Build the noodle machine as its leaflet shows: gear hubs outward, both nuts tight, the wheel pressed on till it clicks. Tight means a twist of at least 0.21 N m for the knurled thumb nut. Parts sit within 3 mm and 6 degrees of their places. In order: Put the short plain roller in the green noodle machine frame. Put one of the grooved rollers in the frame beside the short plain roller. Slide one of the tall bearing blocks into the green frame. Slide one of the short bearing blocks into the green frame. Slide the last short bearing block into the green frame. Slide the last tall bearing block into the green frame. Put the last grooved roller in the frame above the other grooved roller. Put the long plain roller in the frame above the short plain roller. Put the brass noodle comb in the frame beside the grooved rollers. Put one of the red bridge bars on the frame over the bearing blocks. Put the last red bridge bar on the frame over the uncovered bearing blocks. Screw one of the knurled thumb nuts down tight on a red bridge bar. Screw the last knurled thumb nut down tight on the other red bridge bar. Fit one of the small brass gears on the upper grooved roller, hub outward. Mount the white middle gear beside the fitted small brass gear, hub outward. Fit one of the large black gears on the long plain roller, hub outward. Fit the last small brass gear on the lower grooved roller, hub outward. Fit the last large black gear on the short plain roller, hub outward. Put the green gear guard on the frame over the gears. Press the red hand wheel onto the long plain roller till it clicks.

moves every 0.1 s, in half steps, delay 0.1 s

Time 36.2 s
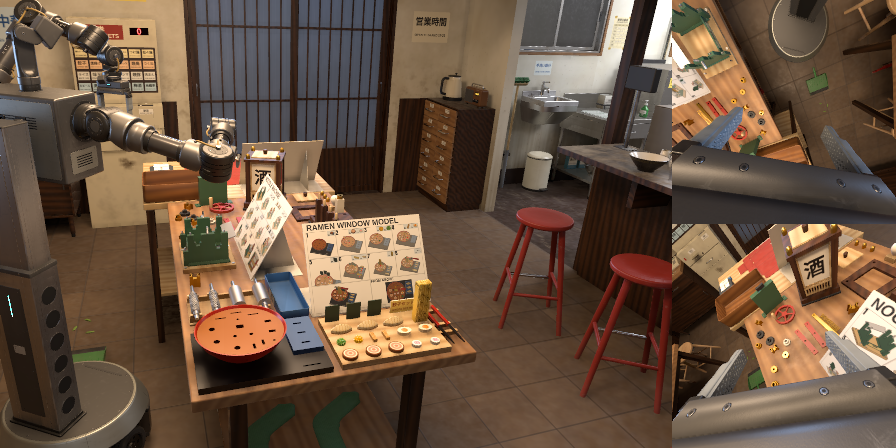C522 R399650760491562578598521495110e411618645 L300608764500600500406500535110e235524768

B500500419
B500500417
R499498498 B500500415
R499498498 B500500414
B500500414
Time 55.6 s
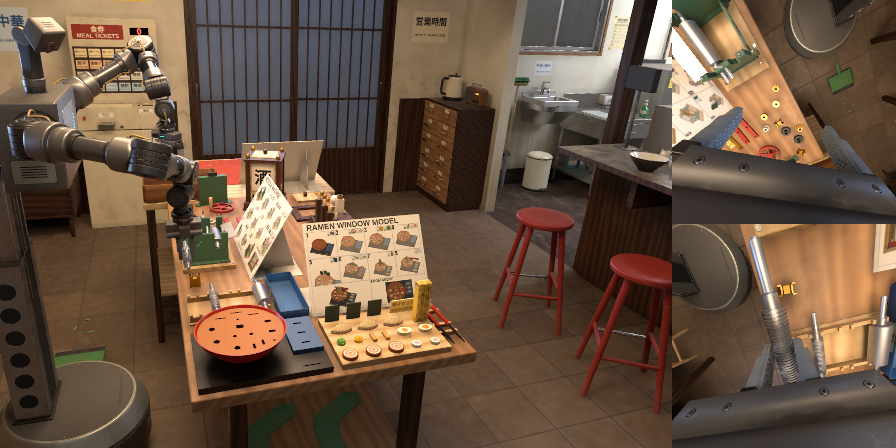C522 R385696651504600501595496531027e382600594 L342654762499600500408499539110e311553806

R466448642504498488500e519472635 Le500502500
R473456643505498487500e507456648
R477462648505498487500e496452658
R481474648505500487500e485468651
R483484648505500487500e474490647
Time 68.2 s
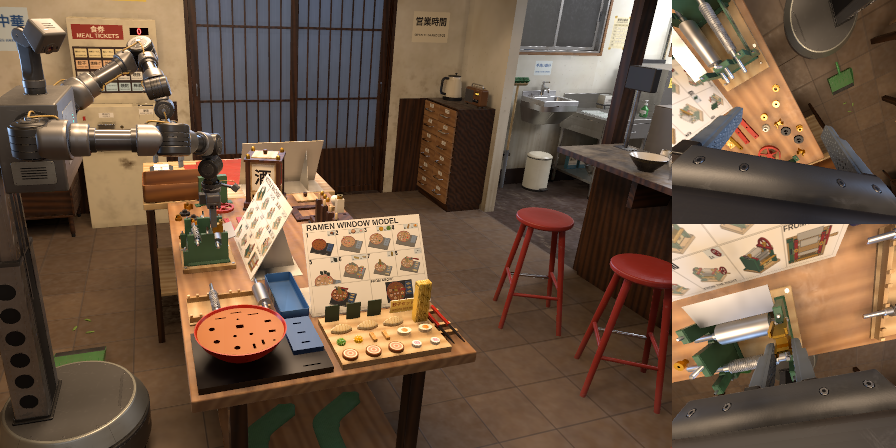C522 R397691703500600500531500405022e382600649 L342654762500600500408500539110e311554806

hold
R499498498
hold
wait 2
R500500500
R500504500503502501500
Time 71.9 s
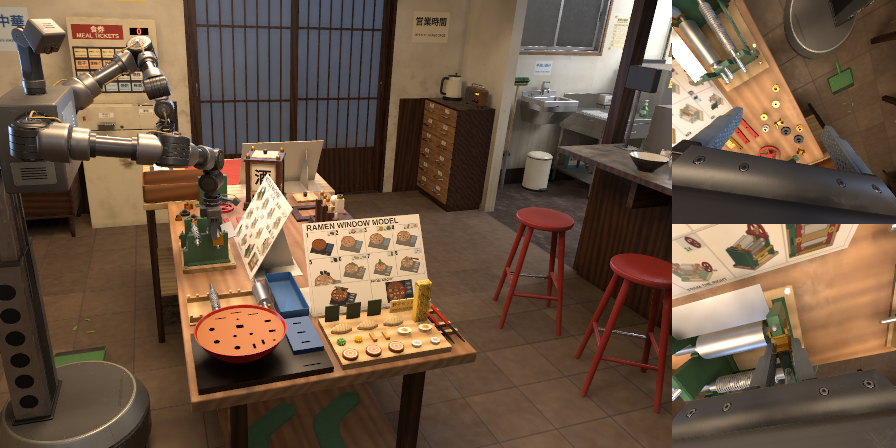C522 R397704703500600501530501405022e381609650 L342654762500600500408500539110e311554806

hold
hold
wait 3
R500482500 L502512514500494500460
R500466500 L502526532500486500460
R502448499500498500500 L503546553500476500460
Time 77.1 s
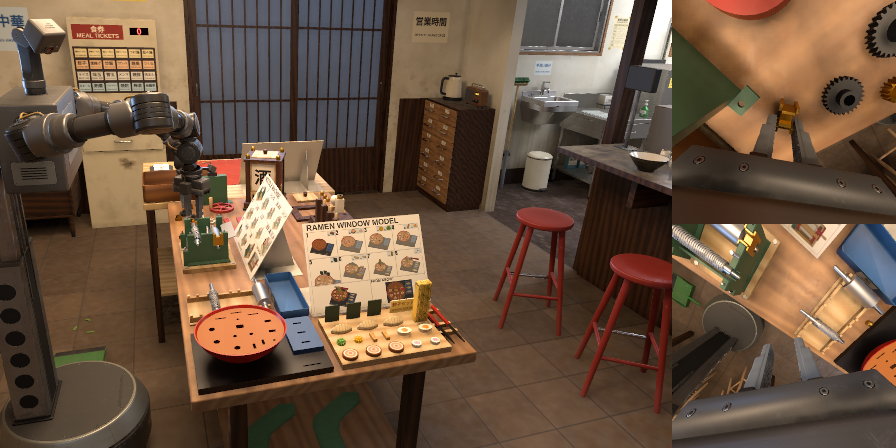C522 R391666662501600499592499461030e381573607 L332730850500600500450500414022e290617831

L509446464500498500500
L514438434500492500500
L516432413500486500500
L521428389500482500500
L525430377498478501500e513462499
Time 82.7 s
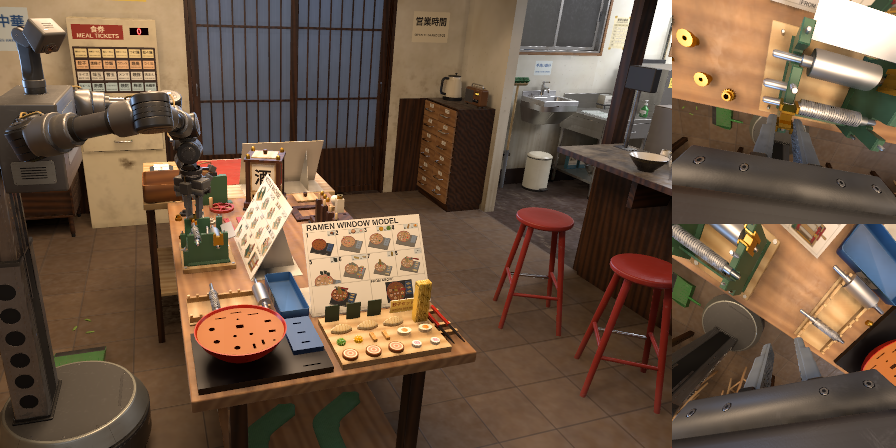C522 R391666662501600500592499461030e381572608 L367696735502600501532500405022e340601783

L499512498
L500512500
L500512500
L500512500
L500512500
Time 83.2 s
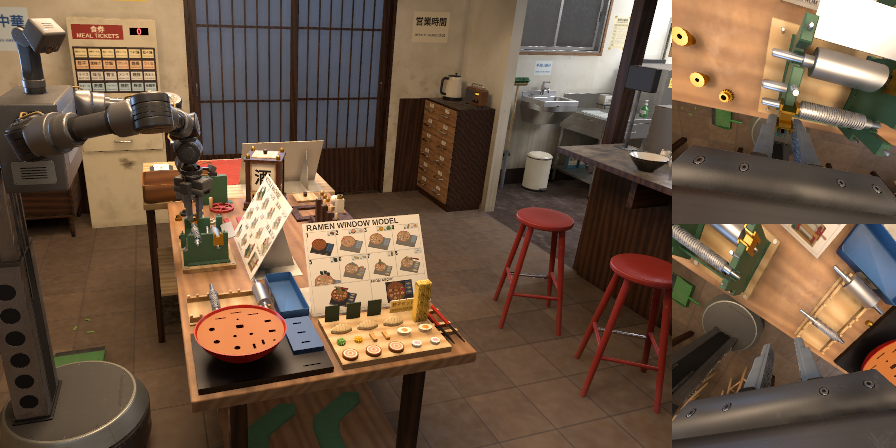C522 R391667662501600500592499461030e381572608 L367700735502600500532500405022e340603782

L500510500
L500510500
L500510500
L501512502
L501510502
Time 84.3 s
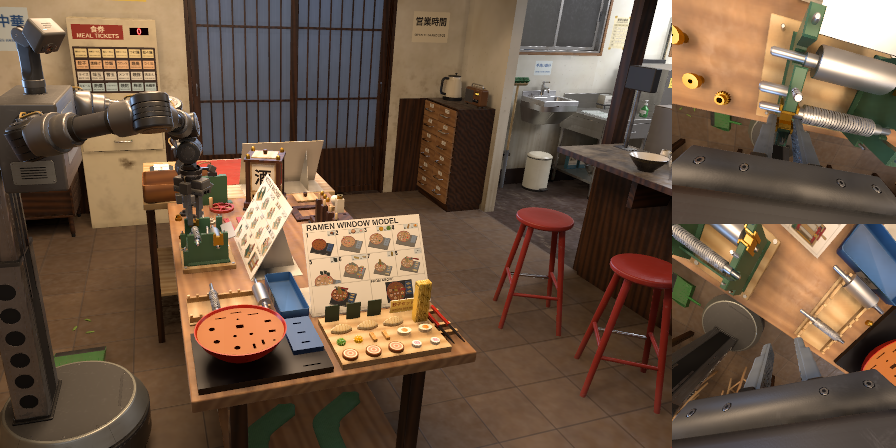C522 R391666662501600500592499461030e381572608 L367704735502600501532500405022e340606782

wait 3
L500500500500500500510
L500500500500500500507
hold
hold
L500500500
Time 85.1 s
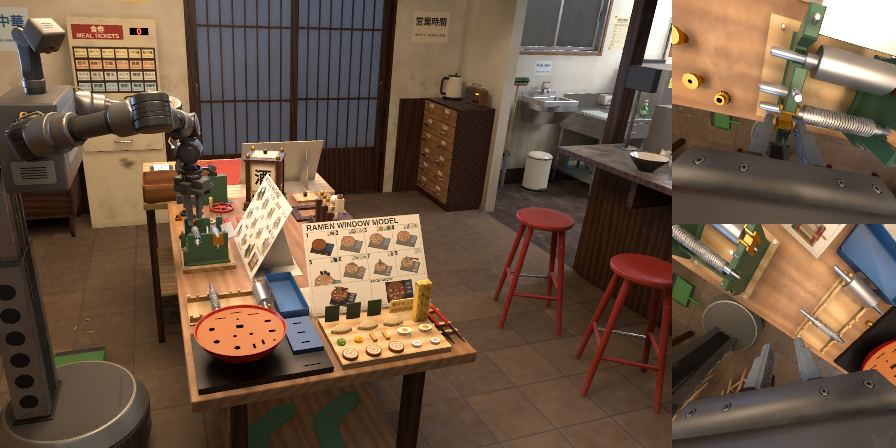C522 R391666662501600500592499461030e381572608 L367704735502600501532500405029e340606782

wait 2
L500478500
L498456501
L493440505
L481440512
L460446529
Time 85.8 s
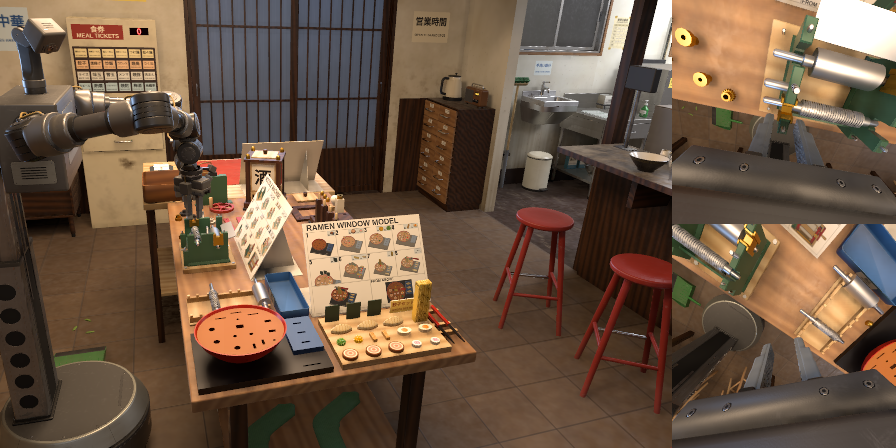C522 R391666662501600500592499461030e381572608 L366696736502600501532500405029e340602783

L436454550e468452563
L410480576e453458580
L392504595e438480595
L386528601e426508604
L389542602e414534607
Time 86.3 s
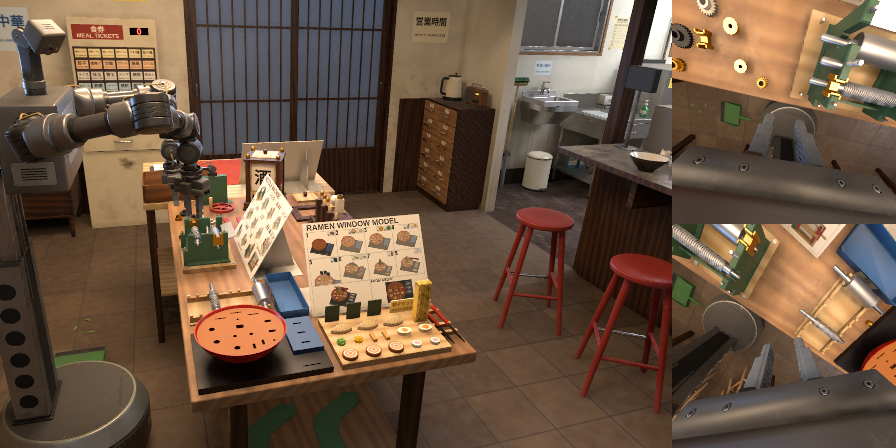C522 R391666662501600500592499461030e381572608 L348690751502600501532500405029e331593799

L395554602e403550601
L400558598
L413550588
L427544574
L445532555
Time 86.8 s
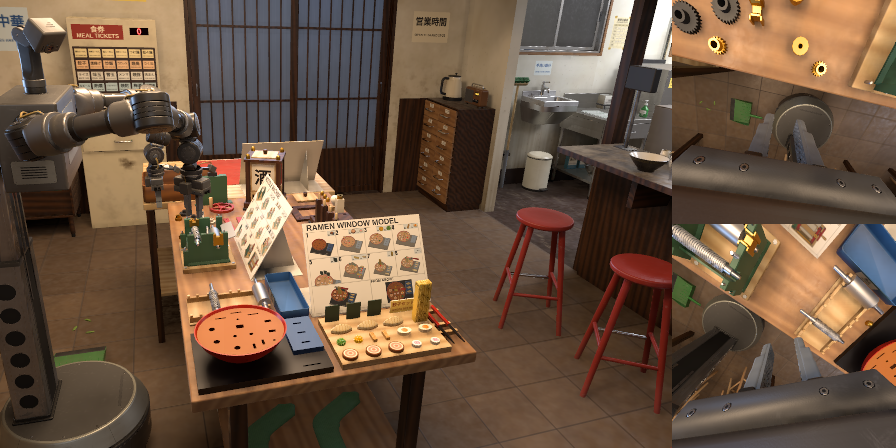C522 R391666662501600500592499461030e382572608 L324702774502600500532500405029e308603823

L464522539
L482510520
hold
hold
hold
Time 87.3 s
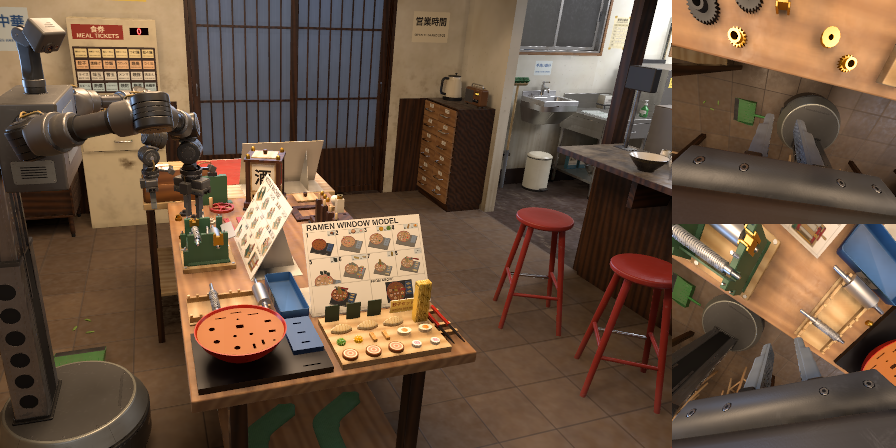C522 R391666662501600500592499461030e382572608 L318706781502600500532500405029e296606829

hold
B504500500
B514500500
B529500500
B543500500
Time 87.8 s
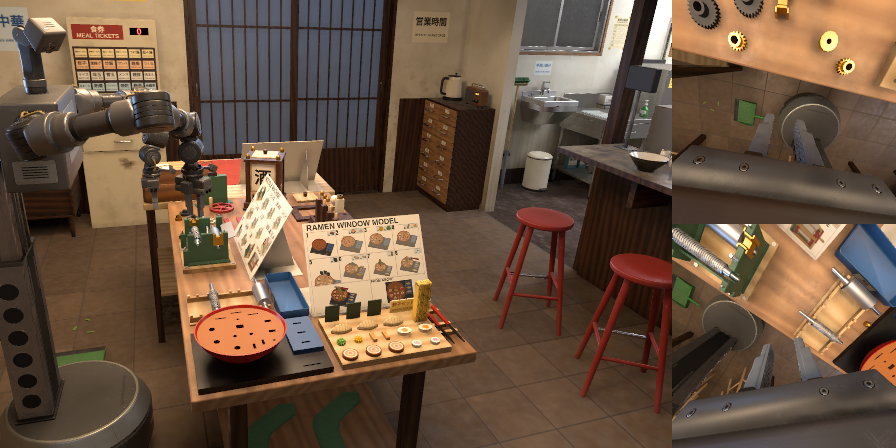C522 R393666663501600500592499461030e384572608 L320705782502600501532500405029e298606830

B553500500
B558500500
B560500500
B556500500
B548500500
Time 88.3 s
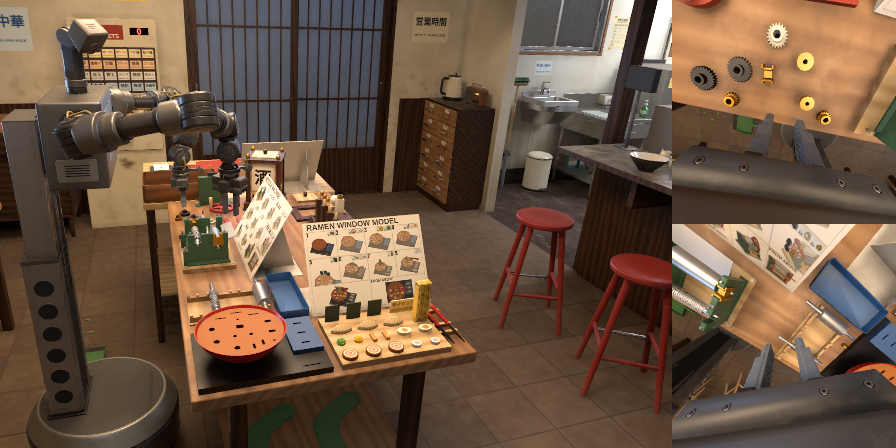C522 R424667672501600499592499461030e415572618 L352706791502600500532500405029e329606840

B535500500
B519500500
B506500495
B500500482
B499500463
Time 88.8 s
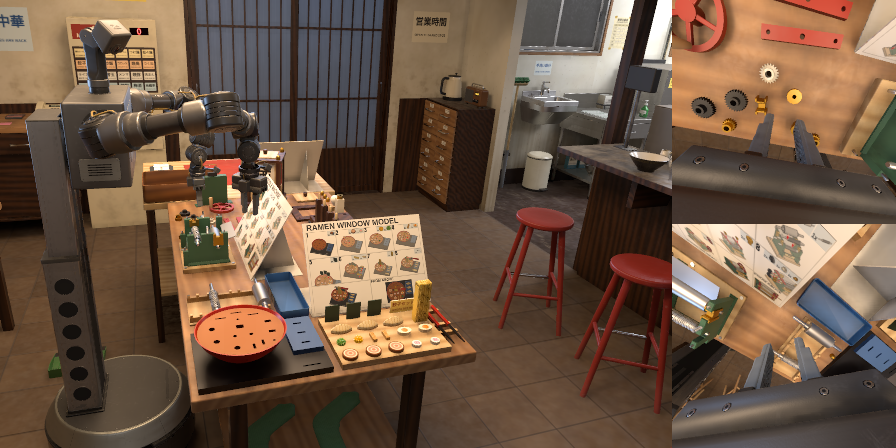C522 R434667674500600499592499461030e424572620 L362706794501600500531500405029e339606842

R500500494 B500500446
L509502496 B500500438
B500500437
L501500497500502500500 B500500443
L494498500 B500500455
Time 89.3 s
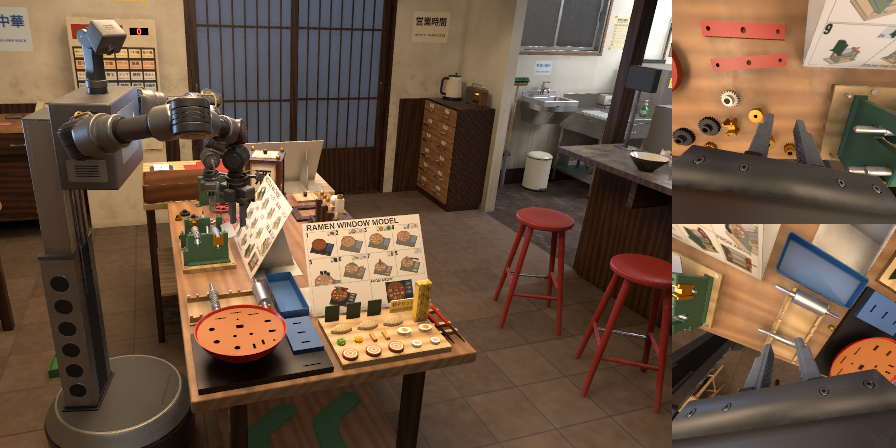C522 R428667647500600499582499443030e409572598 L381706778502600500511500401029e366606832

B499500473
L498500505
R505500507 L500502504500498500500
R502500506 L500502504
hold
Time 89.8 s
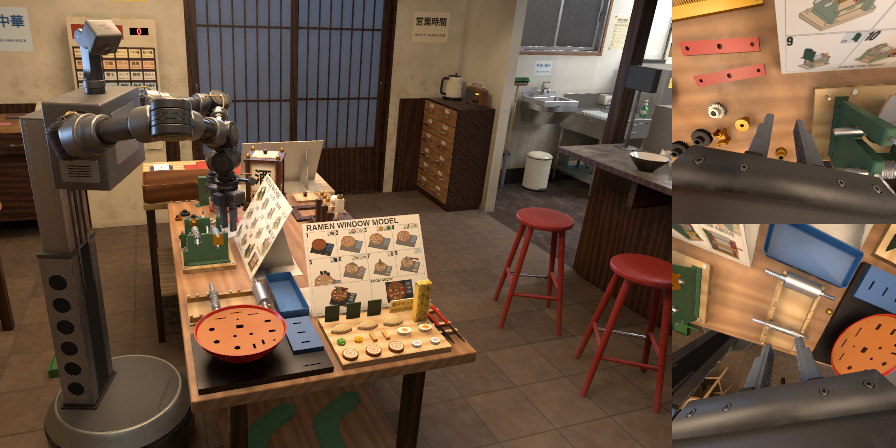C522 R424666639501600499578499438030e400572589 L386706773502600500504500400029e378606825

hold
hold
hold
hold
L492504512499498503500
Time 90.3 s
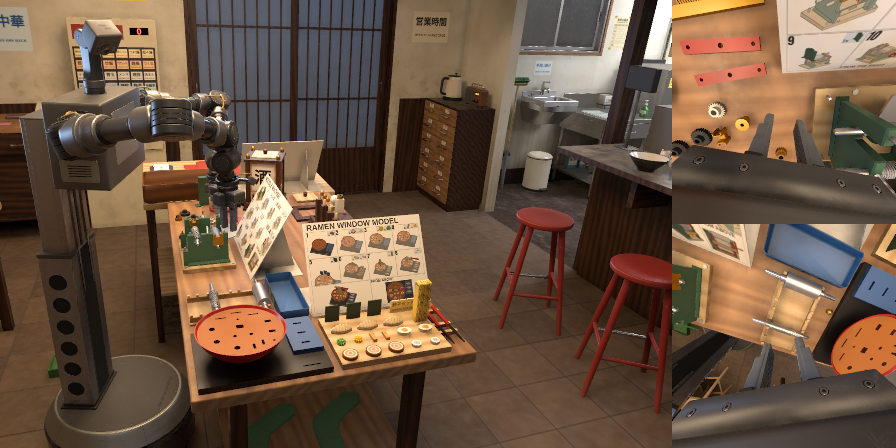C522 R423666639501600499578499438030e400572589 L386706773502600500505500400029e378606826

L479508524497494508505
L460516540496488512500
L444522553494484518500
L423524571492476527500
L413522582490472534500
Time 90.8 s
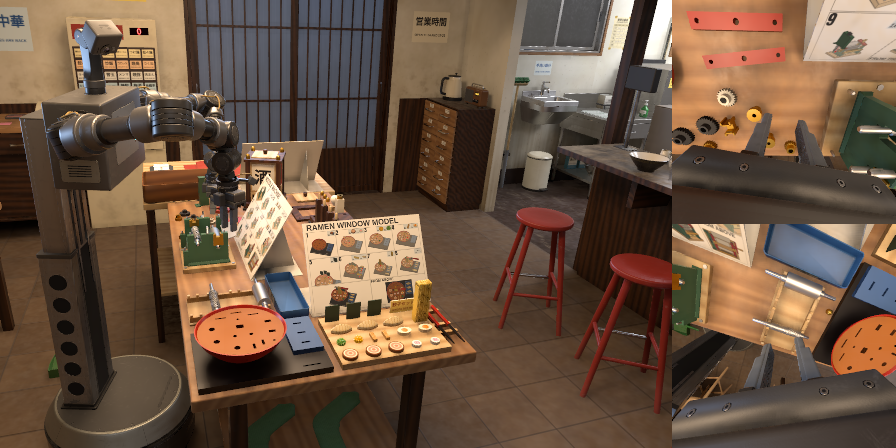C522 R424666639501600499578499438030e400572589 L376710783490599496516498401034e366608835

L412526586493472535500
L423530586495478530500
L442536574498484520500
L458538561499488513500
L475538539501492508500
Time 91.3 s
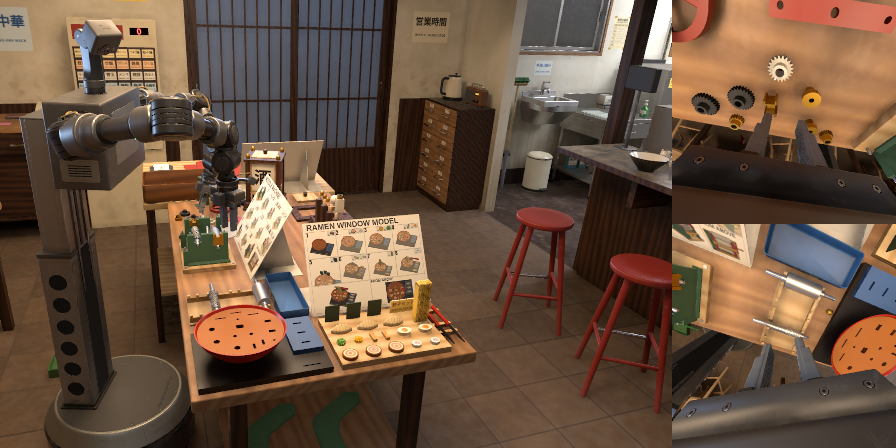C522 R423666639501600499578499438030e400572589 L360717801471595488532498405034e352609843

L489534520500496506500
L498522505
hold
hold
hold
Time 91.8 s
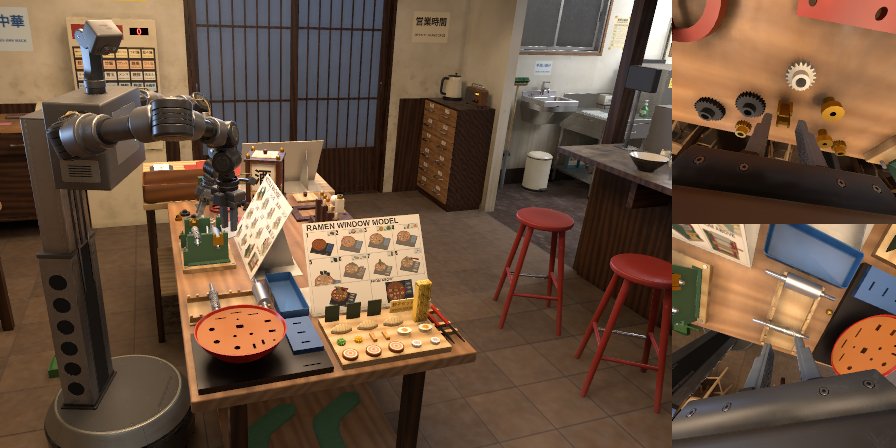C522 R424666639501600499578499438030e400572589 L357722805467594488535500406034e351612842

hold
hold
hold
L497504499500494500500
L497510499502488499500
L496518500502484499500
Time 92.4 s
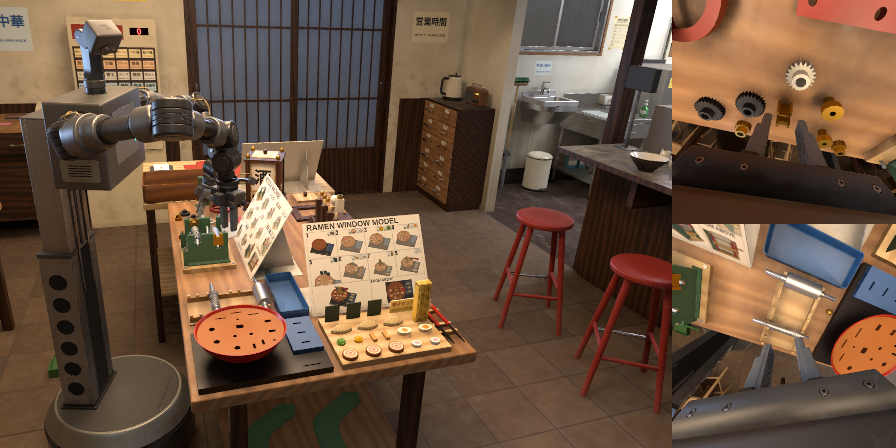C522 R424666639501600499578499438030e400572589 L357723805468594487537500407034e350612843

L496526500499486498500
L496532500499490498500
L498534501
L499522498
hold
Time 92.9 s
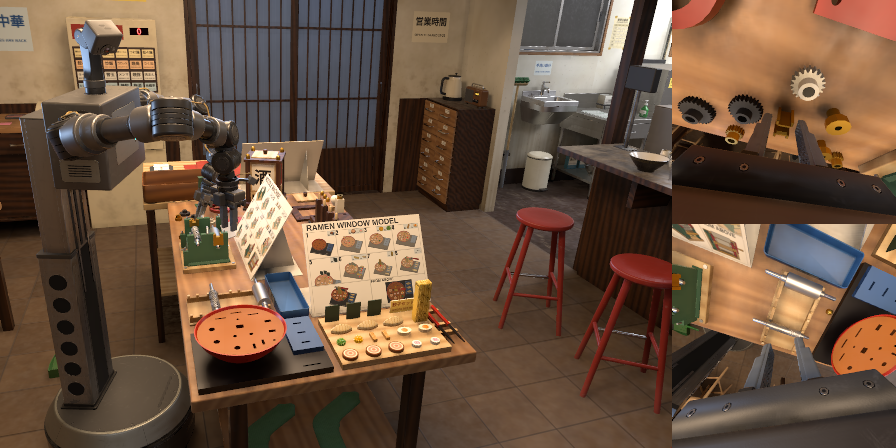C522 R423666639501600499578499438030e400572589 L356729805470594485544500410034e350615842

hold
L500500500500500500466
hold
hold
hold
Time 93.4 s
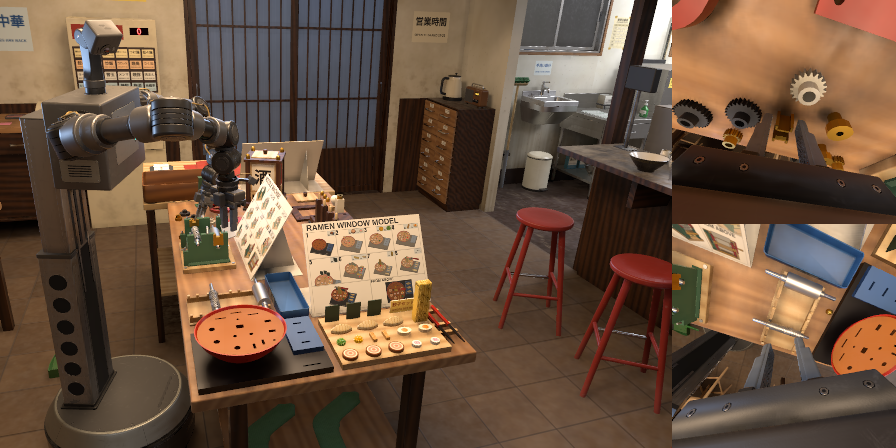C522 R423666639501600499578499438030e400572589 L356730805470594485545500410026e351616842

hold
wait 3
L501482497
L504462494
L516436480
L524418464
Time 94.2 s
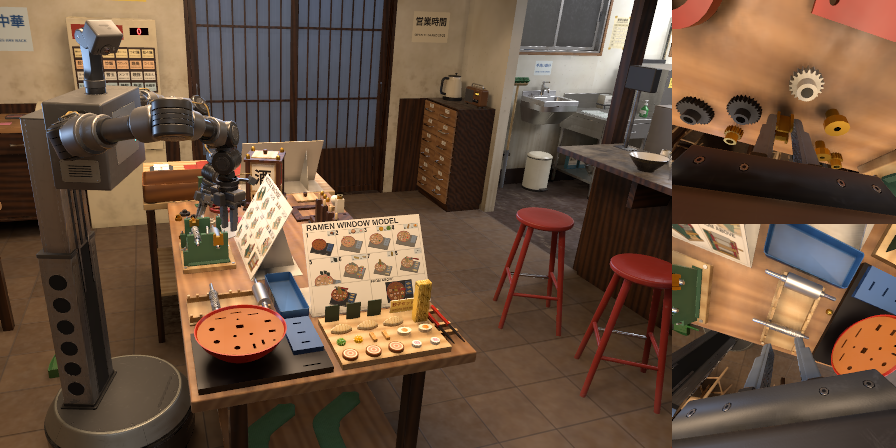C522 R424666639501600499578499438030e400572589 L357727804470594485545500410022e350614842

L538404441500502500500
L546398423
L549396404501504502500
L547400394499504503500
L543410385499506503500e598468444
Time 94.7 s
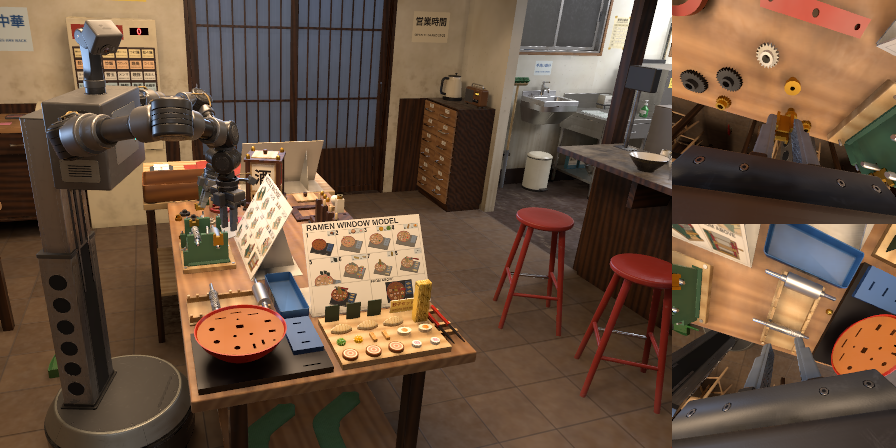C522 R424666639501600499578499438030e400572589 L367703787470594486543500410022e360605839

L538418378e606464432
L533426370500504500500
L531434366500504500500
L525446362498506501500
L523456356499506503500
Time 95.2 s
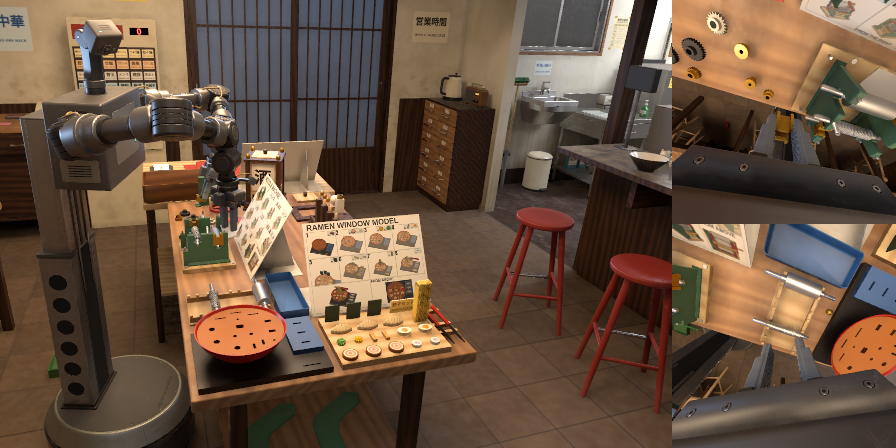C522 R424666639501600499578499438030e400572589 L375686761470594487540500408022e380599824

L519468353500506500500e595484368
L520478351500506500500e584488357
L520494351498506501500e568500357
L521506353498506501500e555512356
L522522365e541518364
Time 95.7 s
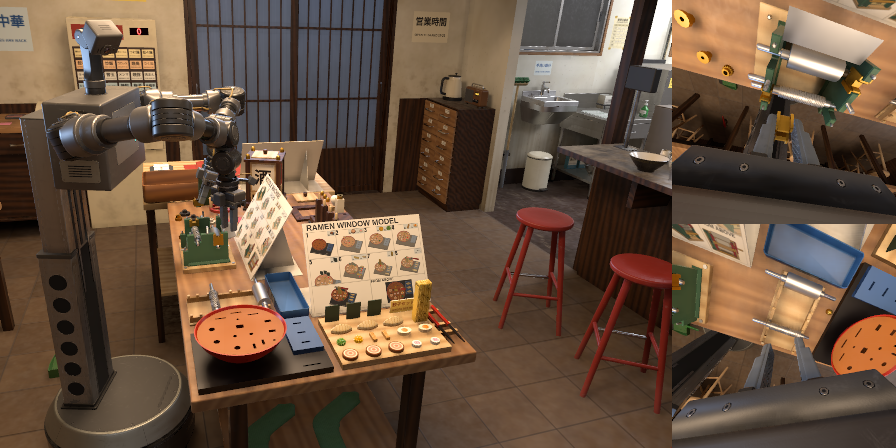C522 R424666639501600499578499438030e400572589 L381679722468594489535501406022e404596784

L524536386499504498500
L520552418499504498500
L515560448
L509556479
L505546496
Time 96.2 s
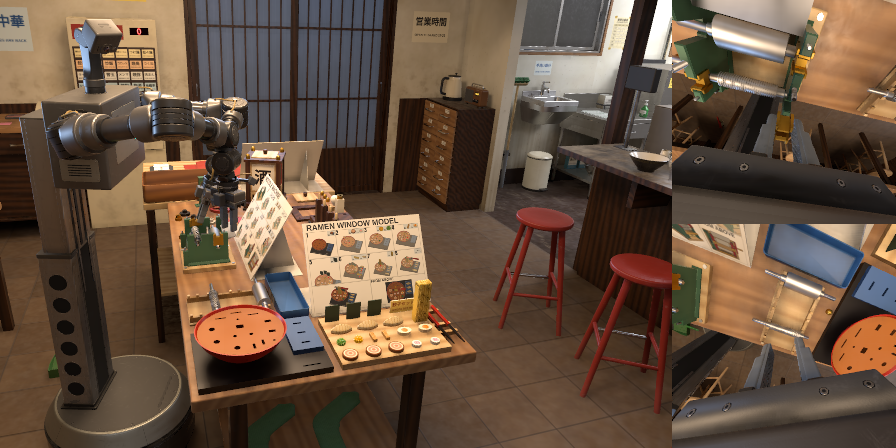C522 R424667639501600499578499438030e400572589 L385689699468594490532501405022e408605764

L502528504
L499512503
hold
hold
hold
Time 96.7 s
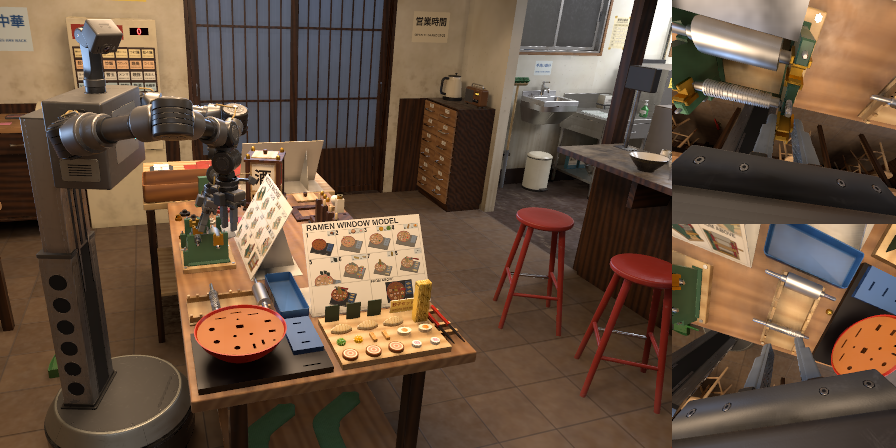C522 R424666639501600499578499438030e400572589 L385694700468594489532500405022e407607764

hold
hold
L500502500500502500500
L500506500
L498508501
L498510501
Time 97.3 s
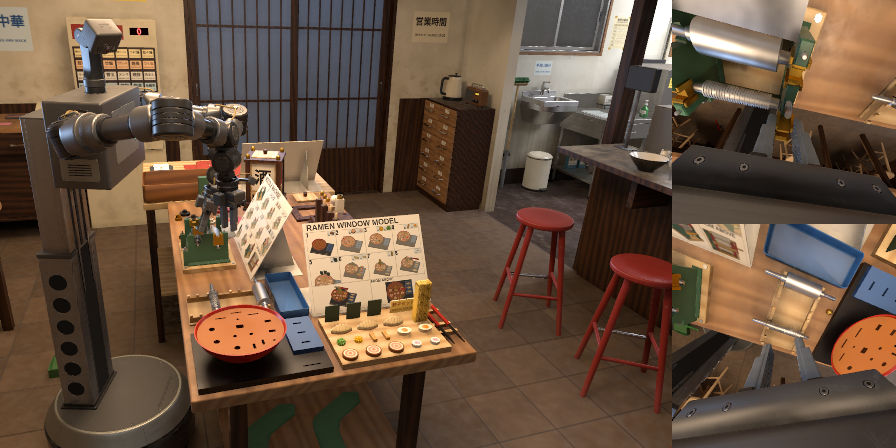C522 R424666639501600499578499438030e400572589 L385695700468594490531500405022e407608764

L500510500
L500512500
L503514501500500500500
L503512501
L503512501
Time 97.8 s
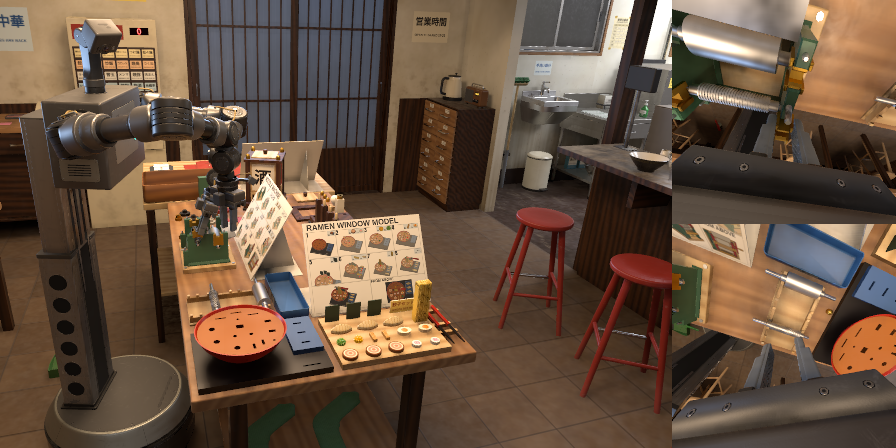C522 R423666639501600499578499438030e400572589 L385698699468594490531500405022e407610763

L503510501
L503512501
L503512501
L503512501
L503510501
